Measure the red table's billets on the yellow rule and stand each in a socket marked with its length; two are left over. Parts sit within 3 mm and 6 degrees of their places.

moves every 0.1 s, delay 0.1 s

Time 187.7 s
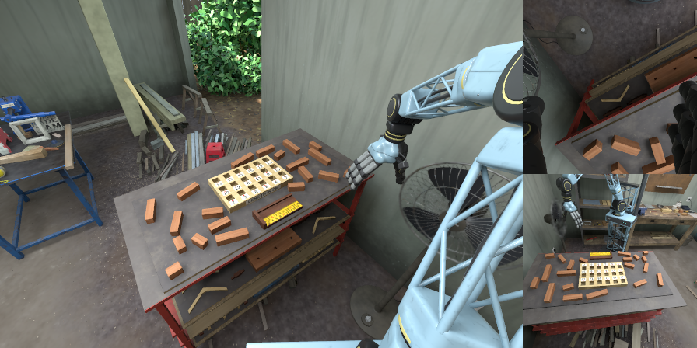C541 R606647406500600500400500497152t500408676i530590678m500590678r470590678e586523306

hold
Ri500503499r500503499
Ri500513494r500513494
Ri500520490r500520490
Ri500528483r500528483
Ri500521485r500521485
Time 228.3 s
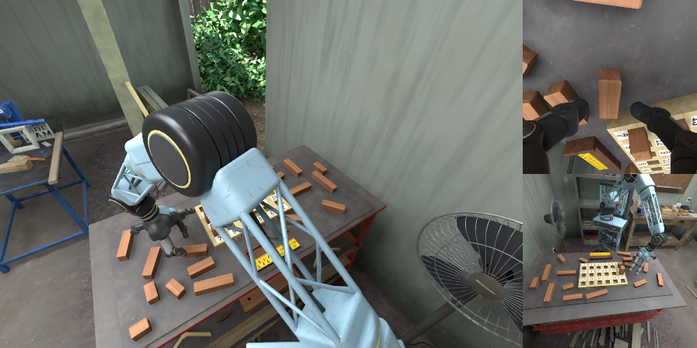C541 R430686364534594504488500599049t500463676i530625657m500535678r470625657e482546313

hold
hold
R501505500t500501500m500499500
R501511500t500504500m500496500
R501518500500499500500t500508500m500493500
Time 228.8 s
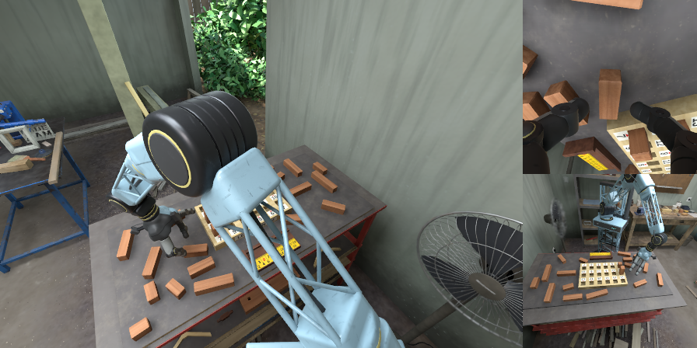C541 R431687364534594504488500599049t500463676i530625657m500535678r470625657e482546313

R500522500t500511500m500490500
R500520500t500511500m500489500
R500514500t500507498i500498501m500489497r500498502
R500507500t500499500i500500499m500501500r500501500
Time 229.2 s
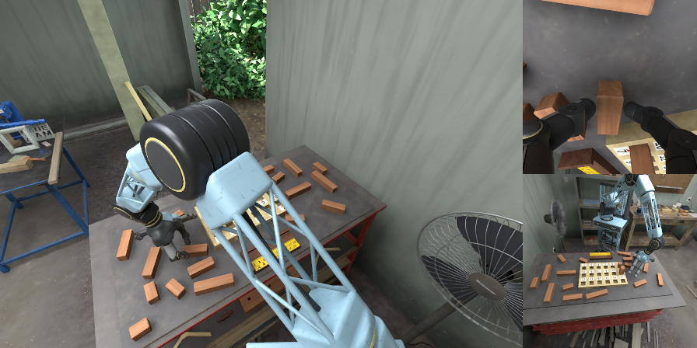C541 R431695364534594504487500599030t500472676i530625657m500525678r470625657e479550315

Rt500512496i500497502m500483494r500497503
Rt500523492i500495504m500467486r500494505
Rt500531486i500494505m500456477r500491508
Ri500492506r500492507
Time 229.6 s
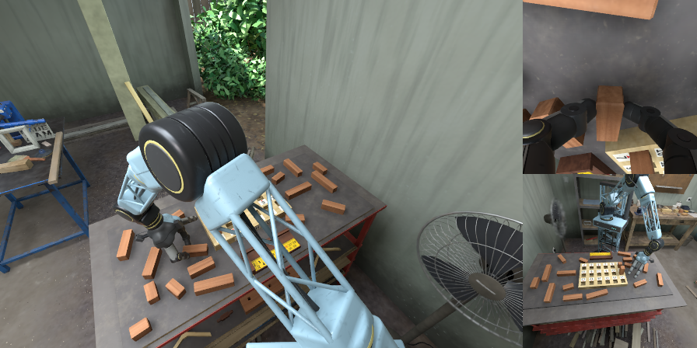C541 R431697364534594505487500599026t500474675i530621659m500523677r470622660e478551315

Ri500492506r500492506
R501499500t500529487i500492505r500492505
R501493500i500492505r500495503
R501484500i500492505
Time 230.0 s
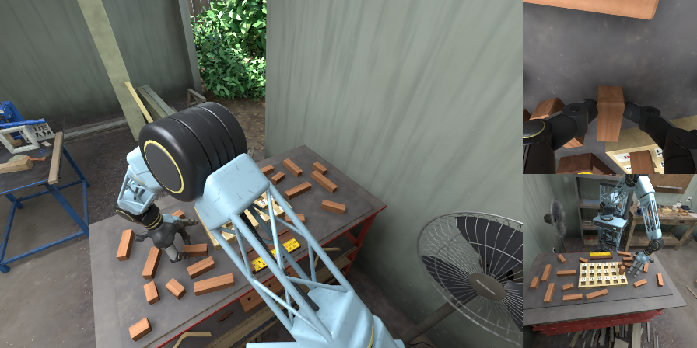C541 R431697364534594505487500599025t500475675i530612666m500523677r470609670e478551315

R502463499500502500500i500493504r500503498
R506446500501506501500i500493504
R519439501504518505500i500493504
R533447501507531509500
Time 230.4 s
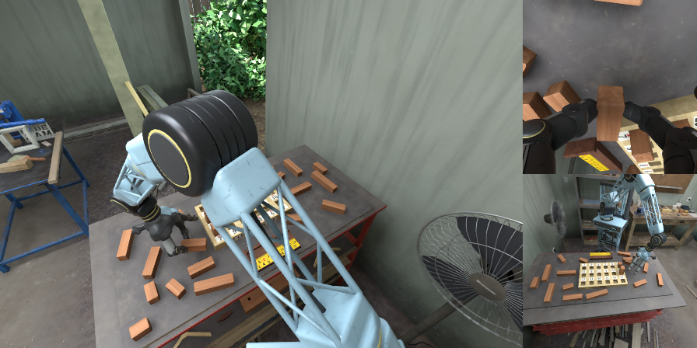C541 R432684364533594504490499600025t500475675i530603672m500523677r470604673e484544312

R546465502507544511500i500495503
R553483502507552512500i500495502
R557496504505556511500
R558499503503556511500
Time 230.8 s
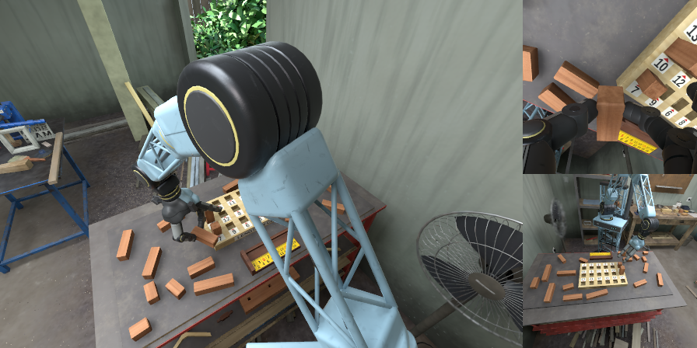C541 R448668364520598499546492588025t500475675i530596675m500523677r470605672e501528303

R557499503500557510500
R557499502497557509500
R557499502494557508500
R557500503492556507500
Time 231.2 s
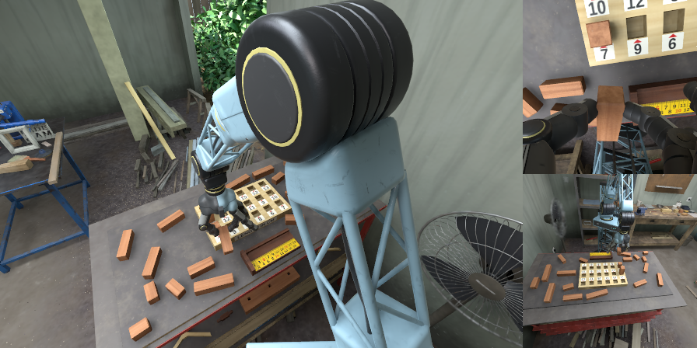C541 R471668365500600491597502526025t500475675i530594676m500523677r470605672e516521299

R557503503489556506500
R556508503486554505500
R552523503485549504500
R544538503486542502500
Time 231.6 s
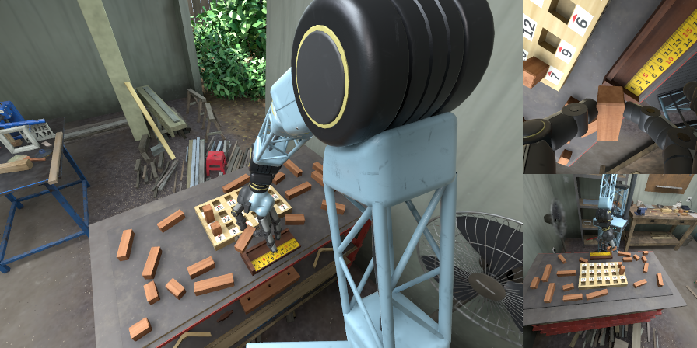C541 R494669367481597484584508447025t500475675i530594676m500523677r470605672e527518300

R528549501490527501500
R514549501495512500500
R505538500499503500500
R501522500
